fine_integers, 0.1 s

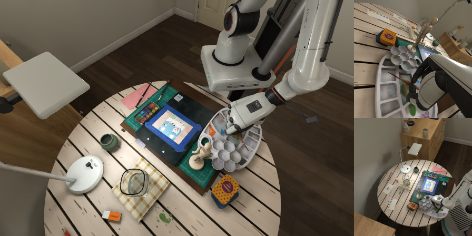R 127 421 33, 0 -1 -100, 98 18 0, 0, tips 24 51 155, 26 77 157, 9 63 91, -15 60 81, -31 58 74. Camera 402 651 596, -5 -50 -86, -99 10 0
12685,42124,3332,20034,24125,-39,0,2413,5121,15512,2643,7689,15746,909,6285,9126,-1457,5958,8142,-3084,5847,7377

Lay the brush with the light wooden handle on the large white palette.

12639,42111,2470,20029,24136,-13,0,2511,5617,15306,2662,7201,15486,907,6262,9191,-1486,5998,8121,-3028,5842,7367
